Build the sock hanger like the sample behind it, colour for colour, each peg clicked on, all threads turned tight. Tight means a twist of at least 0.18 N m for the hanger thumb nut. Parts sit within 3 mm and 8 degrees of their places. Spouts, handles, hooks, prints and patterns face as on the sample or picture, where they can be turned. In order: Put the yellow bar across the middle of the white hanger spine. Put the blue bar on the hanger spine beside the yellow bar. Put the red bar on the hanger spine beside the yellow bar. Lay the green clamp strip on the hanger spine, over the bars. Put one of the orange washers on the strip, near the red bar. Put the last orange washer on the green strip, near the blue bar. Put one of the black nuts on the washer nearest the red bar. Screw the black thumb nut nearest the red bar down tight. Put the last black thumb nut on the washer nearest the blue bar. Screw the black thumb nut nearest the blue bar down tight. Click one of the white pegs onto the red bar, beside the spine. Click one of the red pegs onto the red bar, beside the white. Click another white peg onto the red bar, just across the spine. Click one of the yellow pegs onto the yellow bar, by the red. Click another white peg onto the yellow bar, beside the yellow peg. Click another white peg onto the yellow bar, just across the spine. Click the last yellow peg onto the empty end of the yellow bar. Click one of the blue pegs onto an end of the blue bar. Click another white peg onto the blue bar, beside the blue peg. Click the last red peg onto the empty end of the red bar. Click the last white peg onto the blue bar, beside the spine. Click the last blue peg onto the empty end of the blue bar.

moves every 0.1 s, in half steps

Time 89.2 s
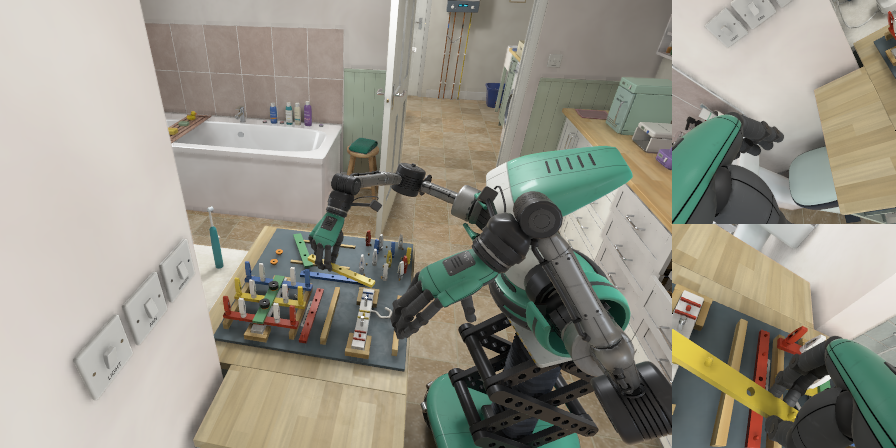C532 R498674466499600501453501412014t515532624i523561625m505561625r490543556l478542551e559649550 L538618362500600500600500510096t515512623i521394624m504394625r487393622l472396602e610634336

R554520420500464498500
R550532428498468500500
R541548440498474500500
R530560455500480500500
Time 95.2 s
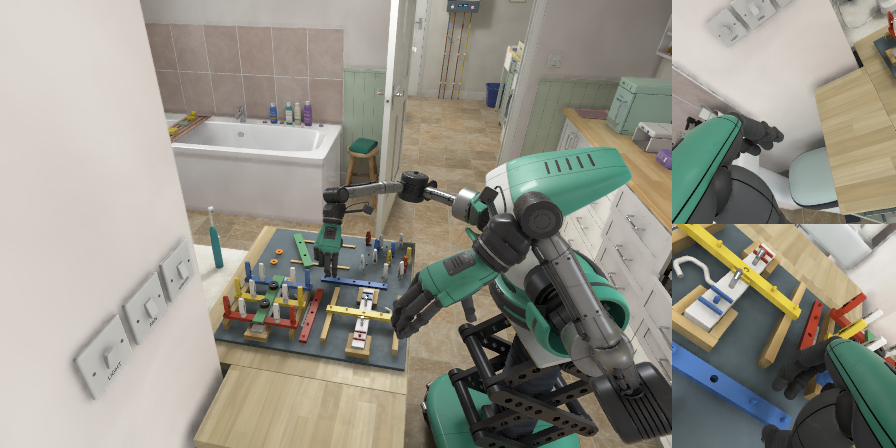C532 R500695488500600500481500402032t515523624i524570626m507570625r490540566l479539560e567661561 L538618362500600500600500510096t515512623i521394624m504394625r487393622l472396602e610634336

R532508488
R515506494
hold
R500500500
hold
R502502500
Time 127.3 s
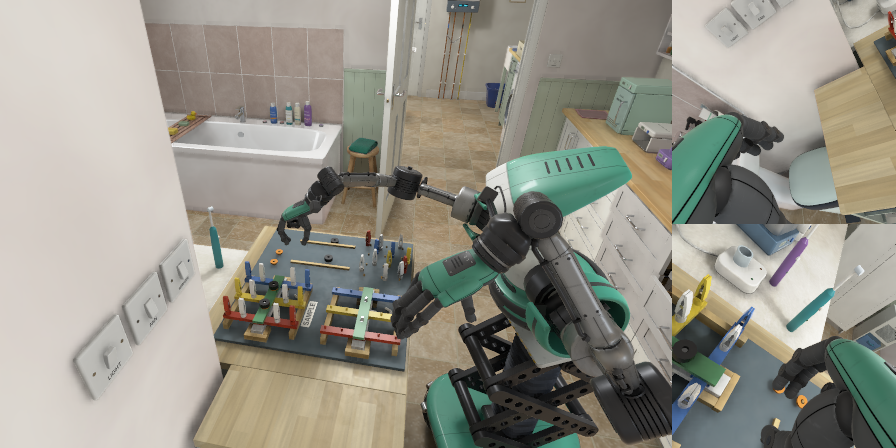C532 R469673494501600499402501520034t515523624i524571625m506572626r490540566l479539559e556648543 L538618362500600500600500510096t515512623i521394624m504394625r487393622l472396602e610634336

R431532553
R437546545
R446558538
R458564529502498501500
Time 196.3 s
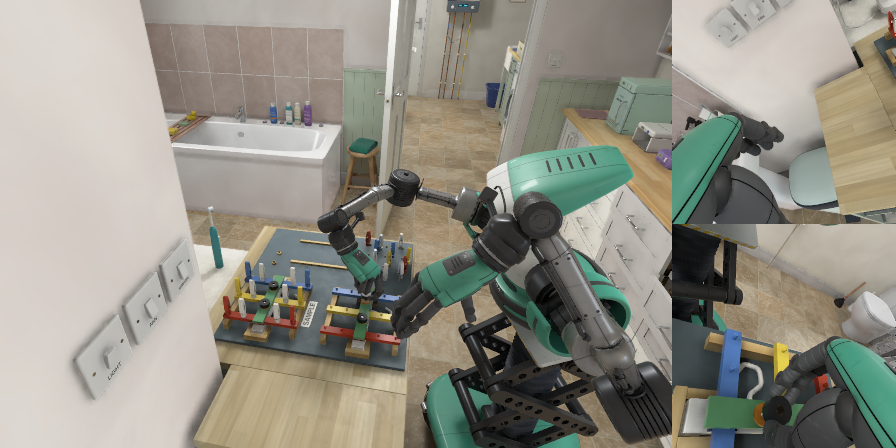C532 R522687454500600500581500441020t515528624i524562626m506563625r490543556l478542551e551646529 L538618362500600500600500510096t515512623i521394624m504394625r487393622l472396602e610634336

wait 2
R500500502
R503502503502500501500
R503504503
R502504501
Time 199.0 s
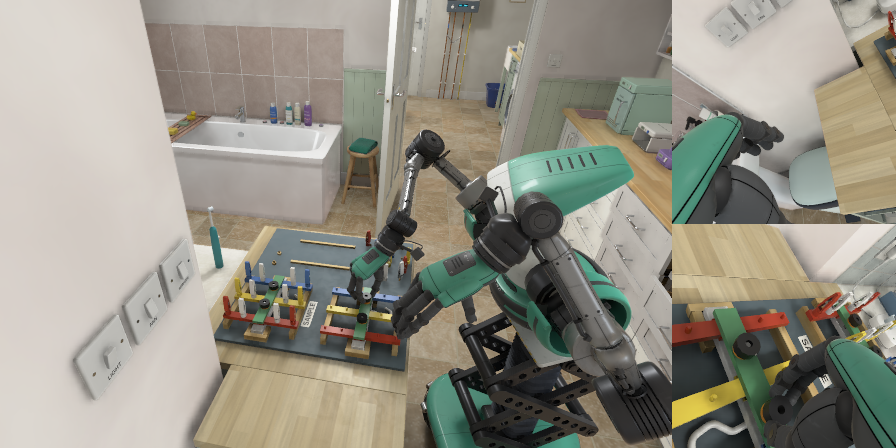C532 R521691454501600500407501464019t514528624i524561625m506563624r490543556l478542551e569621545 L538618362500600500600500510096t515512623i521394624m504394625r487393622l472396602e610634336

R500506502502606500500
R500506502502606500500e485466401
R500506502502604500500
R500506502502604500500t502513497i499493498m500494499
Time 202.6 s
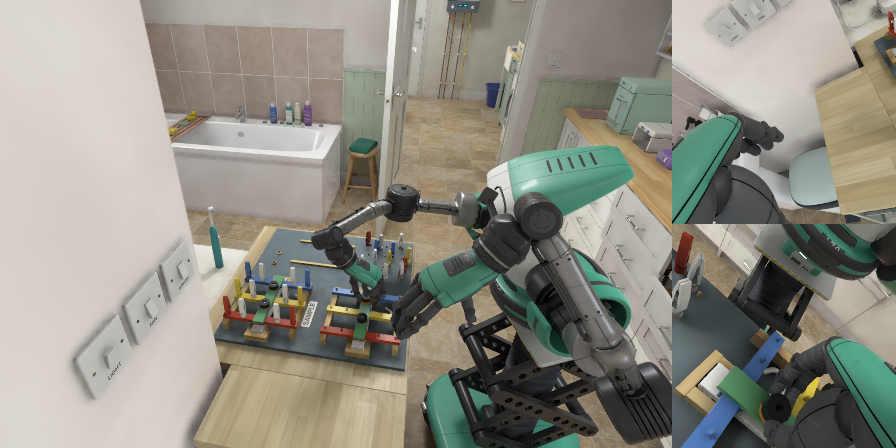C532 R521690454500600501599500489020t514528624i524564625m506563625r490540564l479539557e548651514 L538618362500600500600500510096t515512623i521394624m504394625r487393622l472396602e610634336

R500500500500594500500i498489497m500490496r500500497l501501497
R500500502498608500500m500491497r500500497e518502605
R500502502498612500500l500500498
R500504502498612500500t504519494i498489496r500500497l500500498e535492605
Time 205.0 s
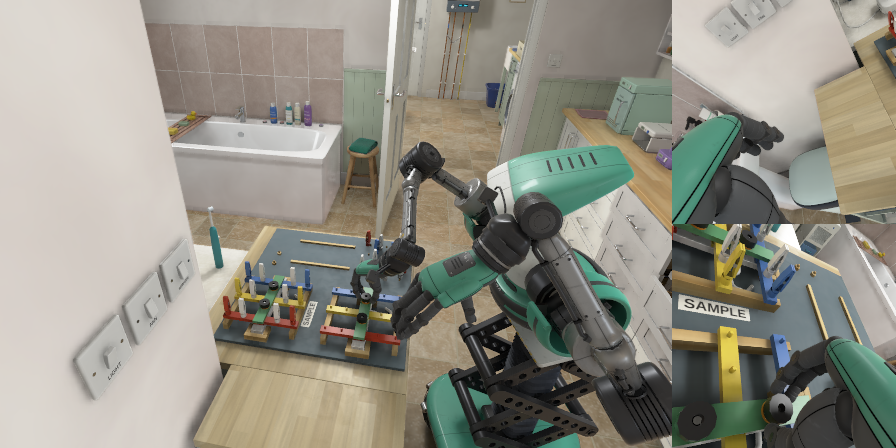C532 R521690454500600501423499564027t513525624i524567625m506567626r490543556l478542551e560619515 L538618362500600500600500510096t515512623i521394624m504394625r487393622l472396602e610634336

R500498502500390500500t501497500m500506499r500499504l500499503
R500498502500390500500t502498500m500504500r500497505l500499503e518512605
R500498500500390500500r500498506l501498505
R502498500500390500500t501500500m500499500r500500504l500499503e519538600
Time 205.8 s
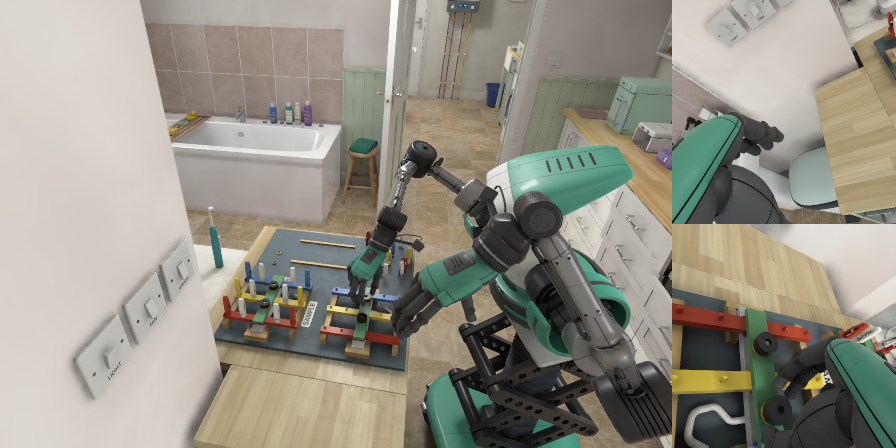C532 R522690454500600501436501423033t515523624i524570625m506571625r490540565l478540558e566631551 L538618362500600500600500510096t515512623i521394624m504394625r487393622l472396602e610634336

R498498500500410500500r500500501l501500501e482568519
R498500500500406498500e469588500
R499502502500402498500
R500502502500394498500l500499501
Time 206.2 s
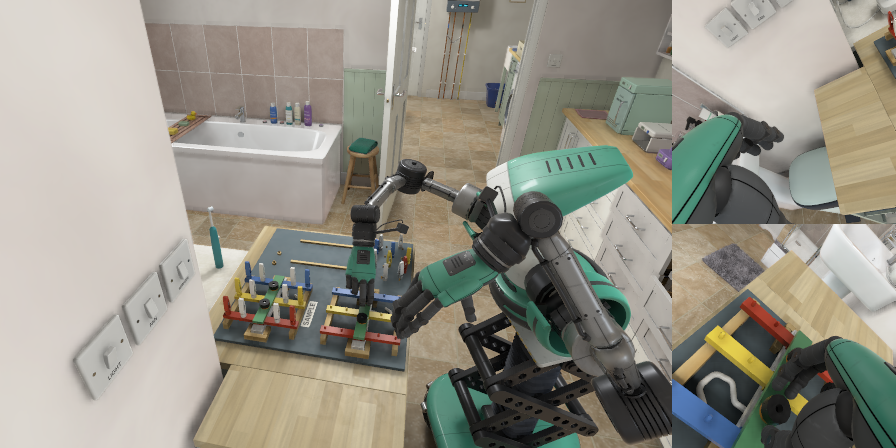C532 R521690454500600501501501400033t515523624i524570625m506571625r490540566l479540559e561647551 L538618362500600500600500510096t515512623i521394624m504394625r487393622l472396602e610634336

R500500500500390500500
R501500498500388500500e456522416
R500500498500388500500
R500500500502388500500e467494395
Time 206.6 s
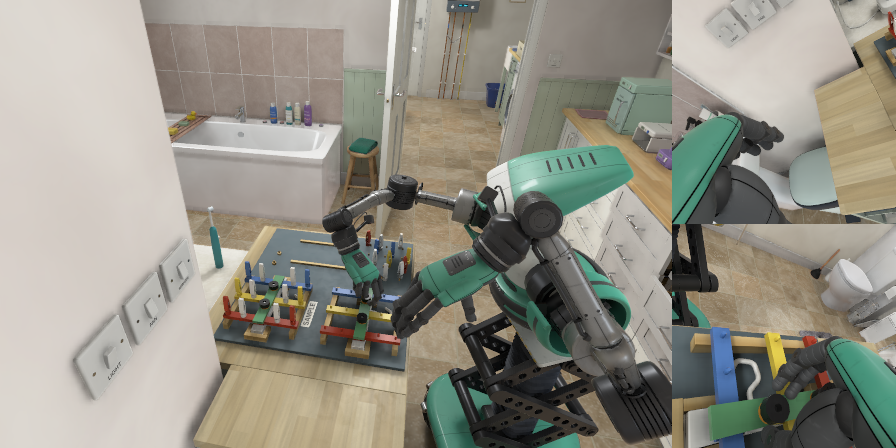C532 R521690454500600500574500432033t515523624i524570625m506571625r490540566l478539560e552653535 L538618362500600500600500510096t515512623i521394624m504394625r487393622l472396602e610634336

R502502500502388500500t500505500i500496500m500495500
R502500500502388501500e483486391
R500500500502408501500t500505500i500496500m500495500
R500498500502452501500t500500499i500496500m500495500
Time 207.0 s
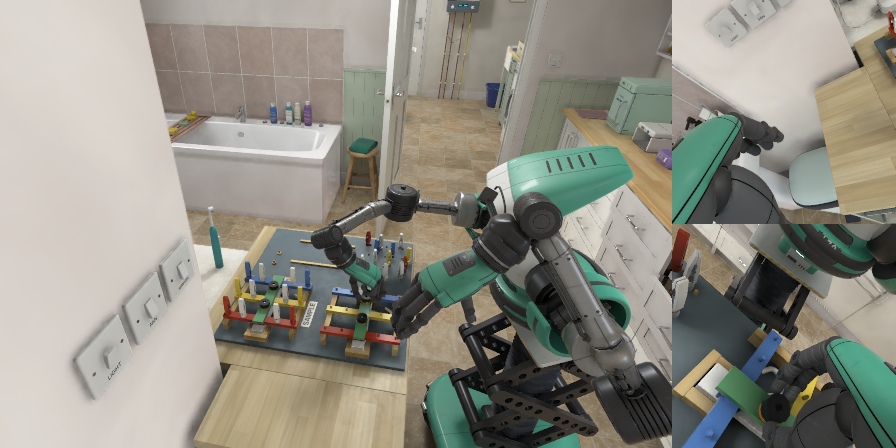C532 R521690454501600499600499493025t515526625i524567625m506566625r490540566l478539560e548651515 L538618362500600500600500510096t515512623i521394624m504394625r487393622l472396602e610634336

R500498502t500499500i500496500m500495500
Ri499498500m500495500
R500498502502500501500t500504500m500499500
R500500500502520501500t501512498i499496499m500496498r500500498l501501498
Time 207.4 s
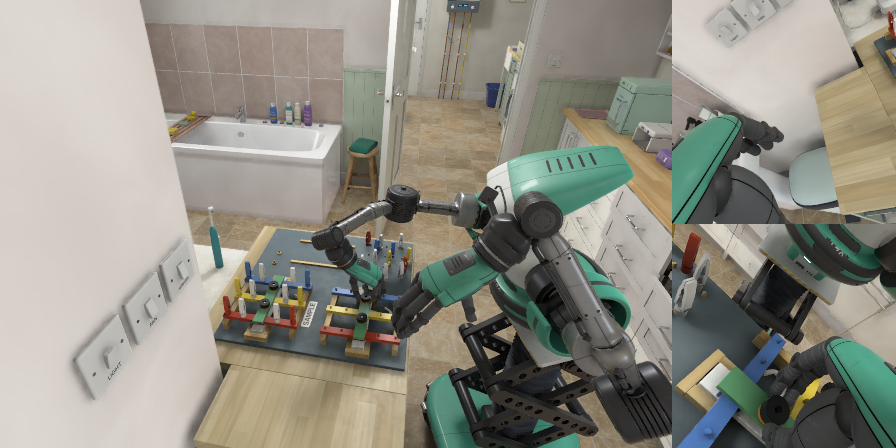C532 R522690454500600500600500497023t515526625i523565625m506563626r490540566l478539560e548651513 L538618362500600500600500510096t515512623i521394624m504394625r487393622l472396602e610634336

R498502500502562501500t502519495i499492498m500493496r500500497e505498554
R499502502500596500500t502520494i499491497m500491495l501500497
R500502502498610500500t503520494i499489497m499490496r500500497l500500497e518500605
R500502502498612500500r500500497
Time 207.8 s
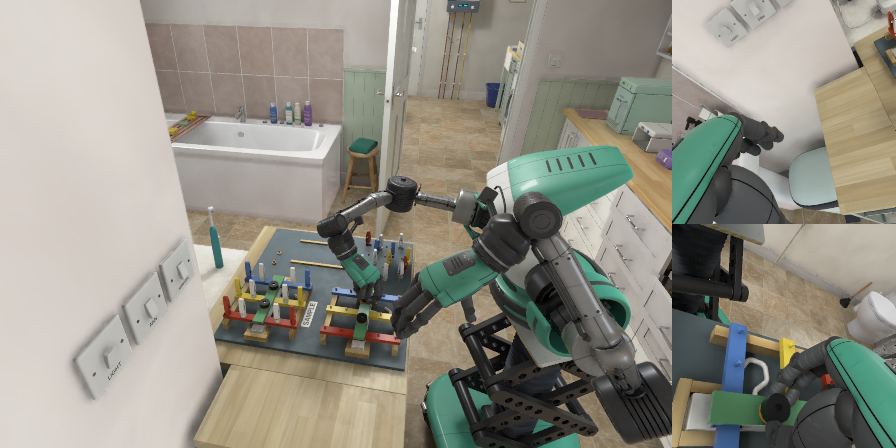C532 R521691454499600501575501434019t513528624i524563625m506562625r490540562l479540556e550651528 L538618362500600500600500510096t515512623i521394624m504394625r487393622l472396602e610634336

R502502501498610500500r500500497l500500498e537490604
R502504501498610500500t505519494r500500497l501501498
R502504501498612500500e545476581
R502504501498608500500t506520494r500501497l500501498
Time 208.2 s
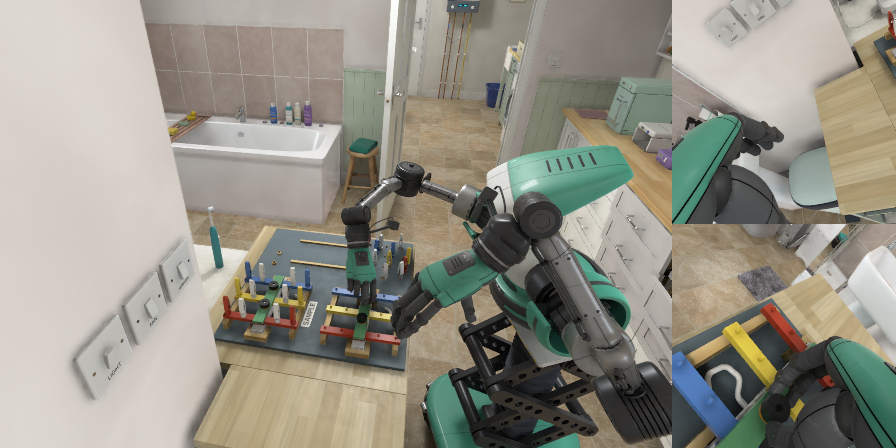C532 R521691454500600501504501400019t513528624i525563625m505561625r490540559l479540554e559647548 L538618362500600500600500510096t515512623i521394624m504394625r487393622l472396602e610634336

R502504501498600500500e539446540
R504502499498594500500
R504502499498592500500i497490497r499501499l500501498e525438502
R504504499500590500500
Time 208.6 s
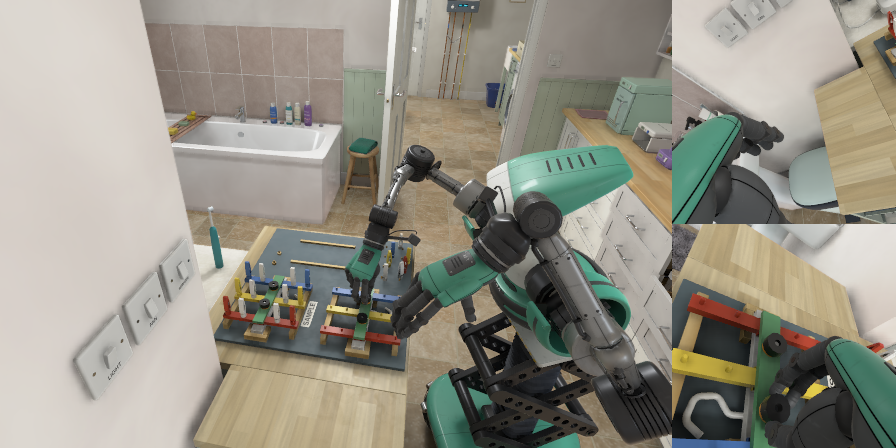C532 R521691454500600501439501421019t513528624i524563625m505561625r490541557l478541552e566636553 L538618362500600500600500510096t515512623i521394624m504394625r487393622l472396602e610634336

R503504497500592500500e505438464
R503504497500598500500m501492497r500501499
R503504497500602502500
R501504498500606502500e482454412
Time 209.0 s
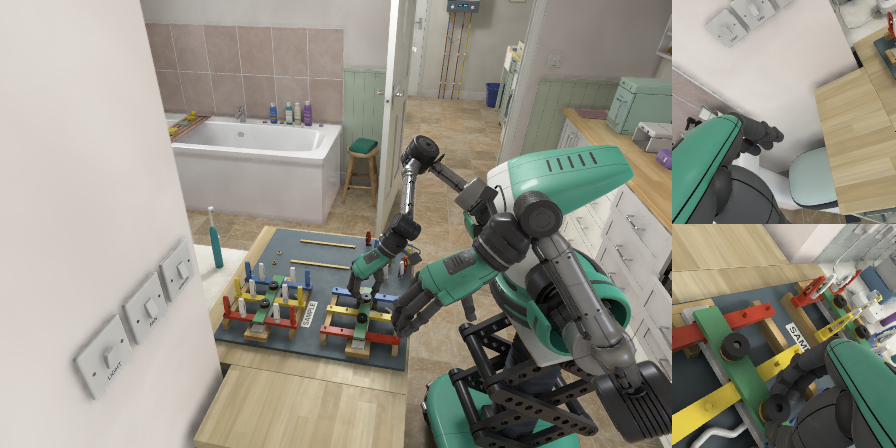C532 R521691455501600500404501471019t513528624i523563625m506561625r490542556l478542551e565625544 L538618362500600500600500510096t515512623i521394624m504394625r487393622l472396602e610634336

R501504496502610500500
R501504496502610500500e480472389
R501504496502610500500t503511497i499494498m500495498
R501504496502612500500t501501500i500499500m500499500e484498397
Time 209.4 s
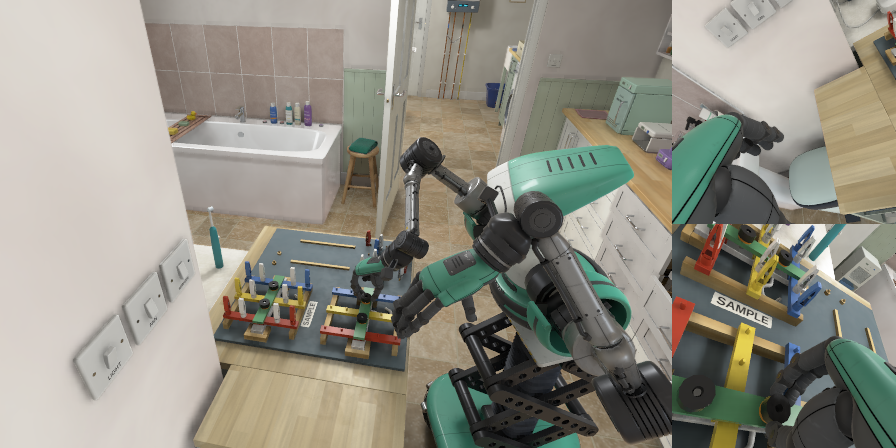C532 R521691455501600500418500558020t513528624i523563625m506562625r490542556l478542551e561619523 L538618362500600500600500510096t515512623i521394624m504394625r487393622l472396602e610634336

R501502496502594500500t500499500i500501500m500501500
R501500496502556501500t501499500i500502500m500501500
R499498496500502500500t502498500i500502500m500501500
R500498498500444500500t501497500i500503500m500501499e508490541
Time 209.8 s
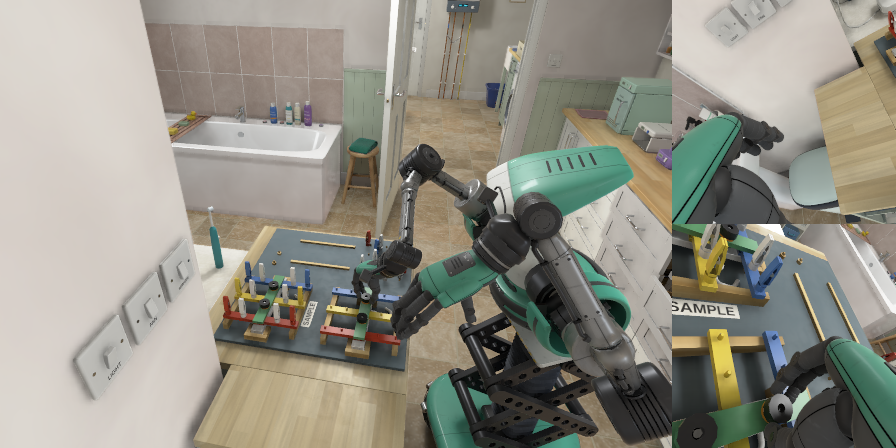C532 R521691454500600500435500576025t513526624i524566625m506565626r490542556l478542551e560620513 L538618362500600500600500510096t515512623i521394624m504394625r487393622l472396602e610634336

R500498500500404500500t501496500i500505500m500506499r500498502l500499501
R500498500500390500500m500507499r500498506l501498505e516500597
R500498500500388500500t501499500l500499504
R500498502500390502500t501500500m500501500l500499503e520526604
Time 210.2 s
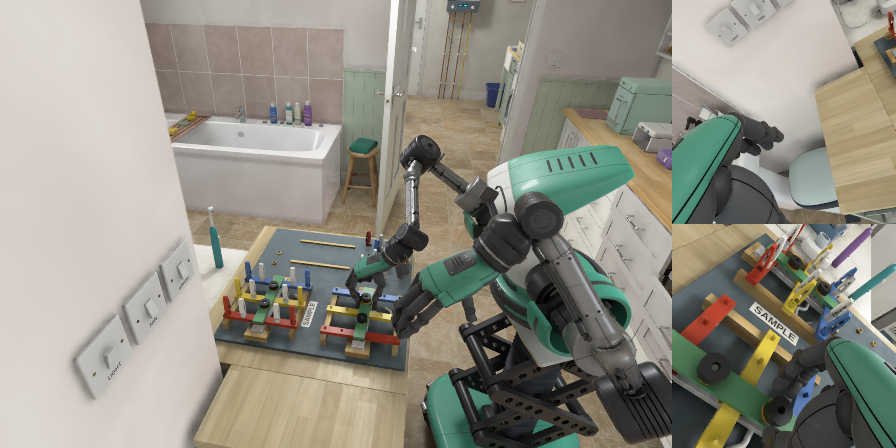C532 R521691454501600501400501506034t514523624i524570625m506572625r490540561l478540555e563620531 L538618362500600500600500510096t515512623i521394624m504394625r487393622l472396602e610634336

R500500502500390502500r500500502l500500502
R500498502500392500500r500500502
R500498502500396500500r500500502l500500502e513550569
R500500500498404500500r500500502
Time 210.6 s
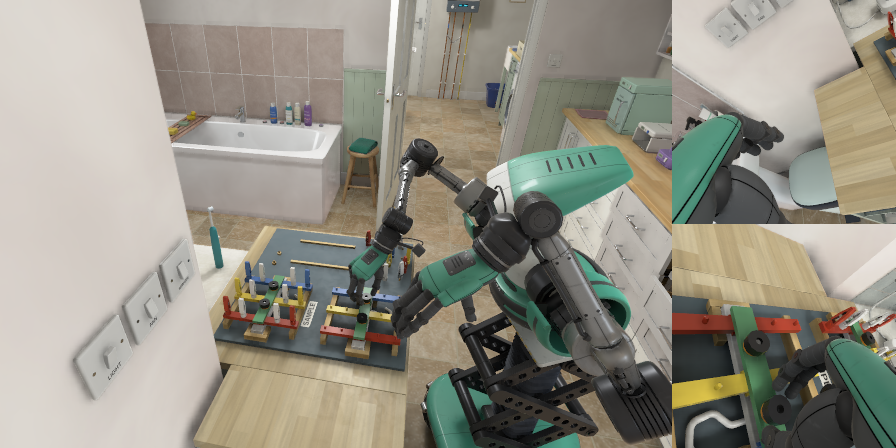C532 R522691454500600502425501434033t514523624i524571625m506571625r490540564l478540557e566629549 L538618362500600500600500510096t515512623i521394624m504394625r487393622l472396602e610634336

R498500500498408499500m500500501r500500502l500500502
R498500500500408498500r500500502e481574515 Le498500500
R498500500500406498500l501500501e468588498
R499502502500402498500
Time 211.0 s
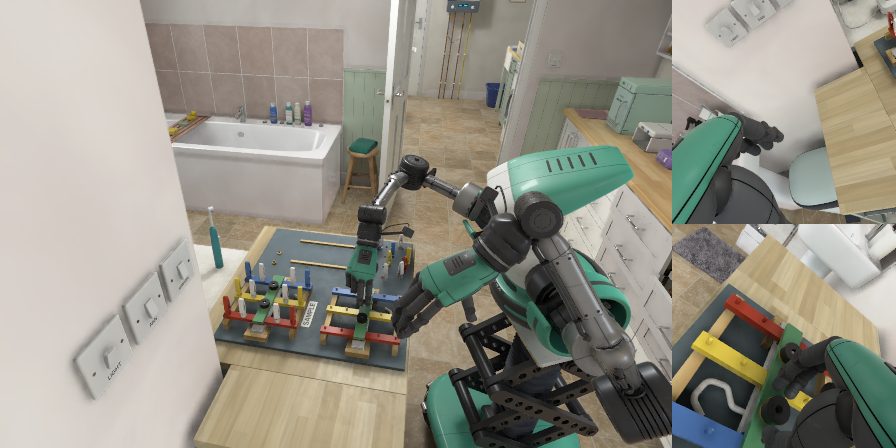C532 R521691454500600502484501401033t514523624i524571625m506571626r490540566l478540559e563644553 L538618362500600500600500510096t515512623i521394624m504394625r487393622l472396602e610634336

R498500500500394498500l501499501
R500500500500390500500e456532431
R502500500500388500500
R502500500500388500500e459510401
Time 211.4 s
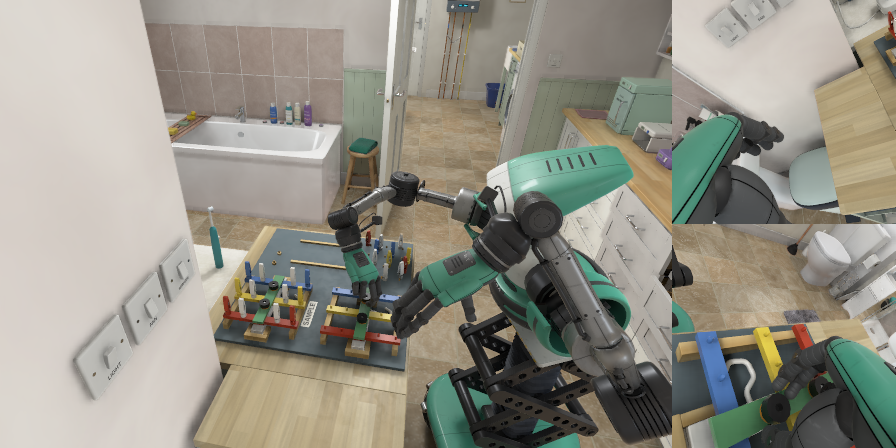C532 R521690454500600500560501420033t514523624i524571625m506571626r490540566l479539559e554652540 L538618362500600500600500510096t515512623i521394624m504394625r487393622l472396602e610634336

R500500500500388500500e467494395
R500500500502388500500t501504500i500495500m500494500
R502500500502388500500e485488392
R502500500502414500500t500504501i500495500m500494500
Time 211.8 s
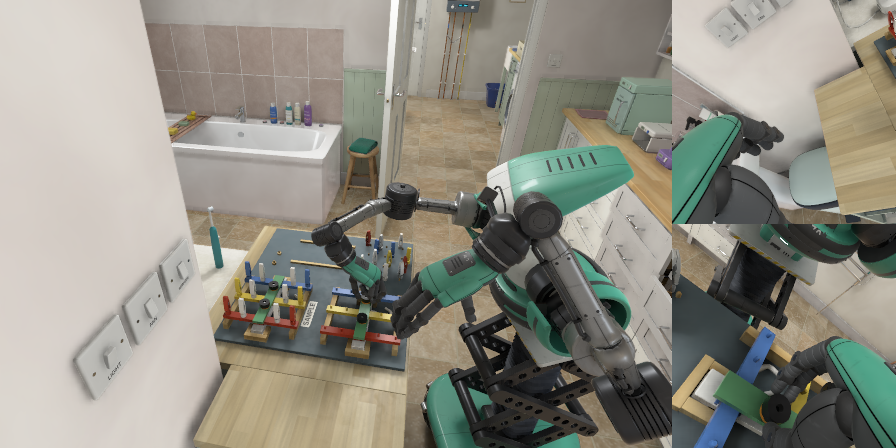C532 R522690454501600499599499488025t515526624i524566626m506566626r490540566l479539559e549651518 L538618362500600500600500510096t515512623i521394624m504394625r487393622l472396602e610634336

R500498500502458501500t500504501i500494500m500494500
Rt500499500i500495500m500494500
R500500502502498501500t500503499i500498499m500498499
Rt501511497i499496498m500496497r500500499l500500499
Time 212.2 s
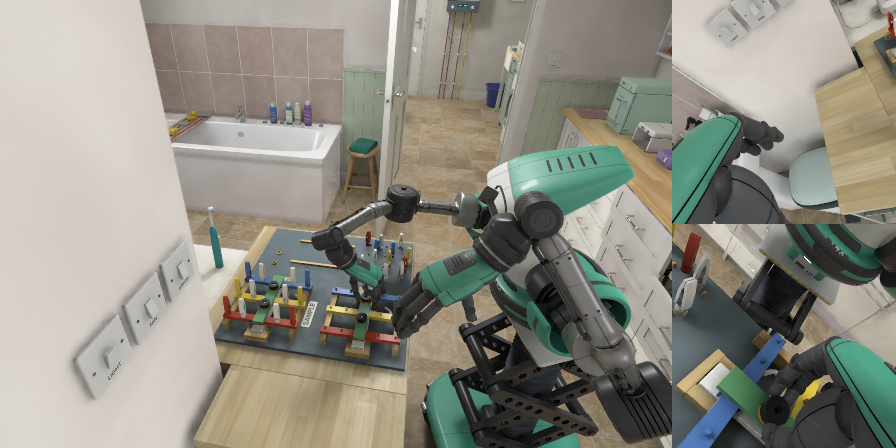C532 R522690454501600500600499499023t515525625i524563626m506562626r490540566l479539559e548651513 L538618362500600500600500510096t515512623i521394624m504394625r487393622l472396602e610634336

Rt502520495i499494498m500494497r500500497l500500497
R498500500500524502500t502523493i499491497m500491496l501500497
R500500500500568502500r500500497e505498561
R500500502500598500500i498489497m499490496r500500497l501501497
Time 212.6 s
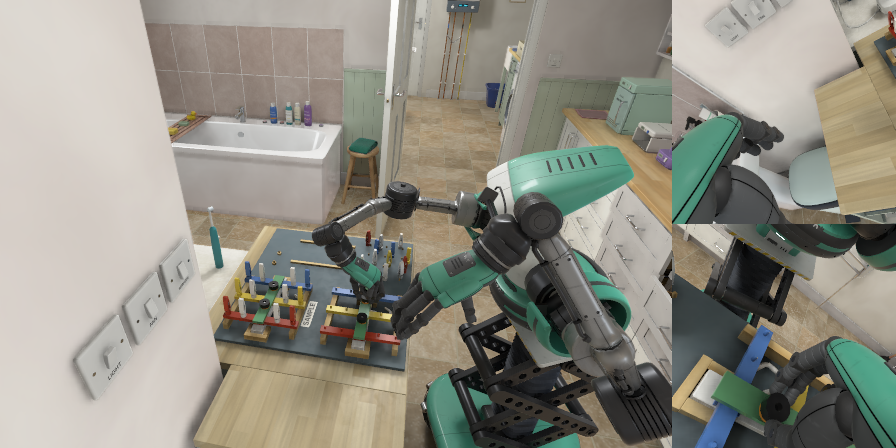C532 R521691454499600501597501477020t514529624i524564625m507562625r490540563l479539557e549651518 L538618362500600500600500510096t515512623i521394624m504394625r487393622l472396602e610634336

R500502502500610500500
R500504502498612500500t504520494r500500497l500500498e527498607
R502504501498610500500r500500497l500500498
R502504501498610500500e542484593
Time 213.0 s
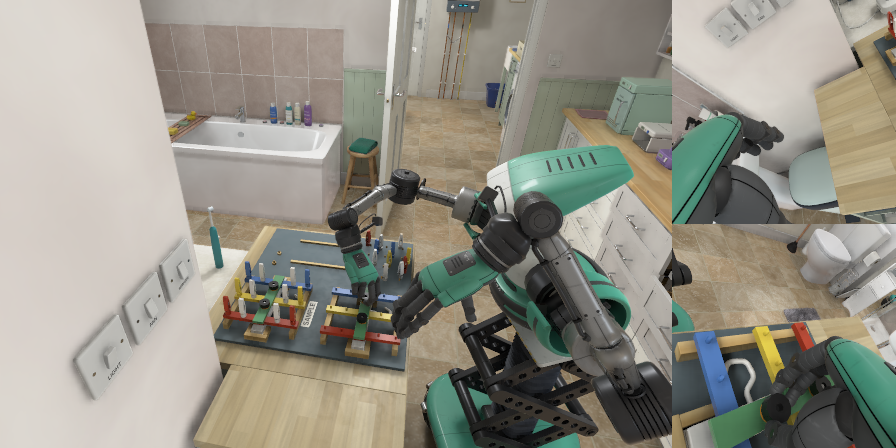C532 R521691454500600502542501409019t513528624i524563625m505562625r490540559l479540553e554650540 L538618362500600500600500510096t515512623i521394624m504394625r487393622l472396602e610634336

R502504500498610500500
R502504500498606500500t505521494m500492497r500501498l500501499e544460561
R502504500498600500500e541440541
R504504499498594500500
